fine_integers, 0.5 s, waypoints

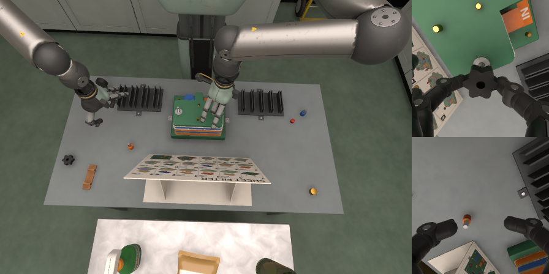R 365 -340 153, 0 0 -100, -90 44 0, 52, tips 0 -35 132, 23 103 129, 0 34 133, -23 103 129. L 337 76 190, 1 -1 -100, -87 50 -1, 32, tips 0 26 144, 23 -79 145, 0 -24 146, -23 -82 144. Base. Camera 742 18 906, -37 1 -93, -2 100 3
36479,-34013,15282,16598,-26637,-28,5191,0,-3542,13162,2303,10307,12861,0,3419,13334,-2303,10288,12876,33685,7616,19041,-15690,27168,-205,3224,0,2629,14425,2303,-7860,14452,0,-2365,14582,-2303,-8169,14382,0,0,0

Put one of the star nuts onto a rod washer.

36483,-34039,15271,16600,-26636,-31,5209,0,-3575,13214,2303,10358,12894,0,3407,13372,-2303,10332,12816,33665,7580,18158,-15681,27174,-199,1731,0,1182,13981,2303,-7870,14454,0,-253,13833,-2303,-8137,14398,-1,0,0
